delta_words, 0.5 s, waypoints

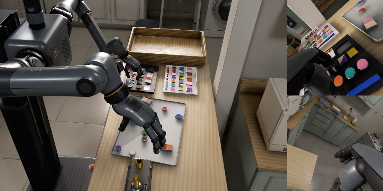R 5 582 541, 0 100 0, 91 0 -41, 96, tips 17 -13 122, 29 106 123, 6 107 125, -18 107 121. L -44 999 1396, -2 100 0, -99 -2 15, 36, tips 17 -22 123, 26 -74 125, 6 -74 125, -13 -40 66. Base. Camera 1033, 1 63 77, 100 -2 0

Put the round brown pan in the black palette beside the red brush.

R right 1 L right 1 up 8 near 1 tipaway 0 close 2t500500500i500502500m500502500r500500501 B500500500
